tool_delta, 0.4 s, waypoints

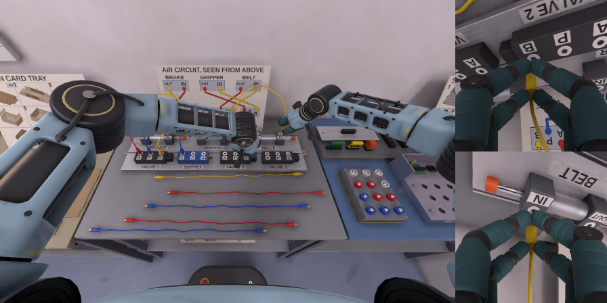R 237 517 505, -16 91 39, -93 0 -37, 0, tips 19 -6 130, 19 7 131, -19 10 131, -19 -10 131. L 70 528 407, 14 91 40, -94 0 34, 0, tips 19 6 131, 19 -7 131, -19 -9 131, -19 9 132. Base. Head 0 53. Camera 625, 0 80 60, 100 0 0

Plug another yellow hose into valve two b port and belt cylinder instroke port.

R500502502500499500500t500502499i500496498m500495498r500505498 L501501501500501500500t500496498i500506497m500506497r500493497 B500500500 E501500
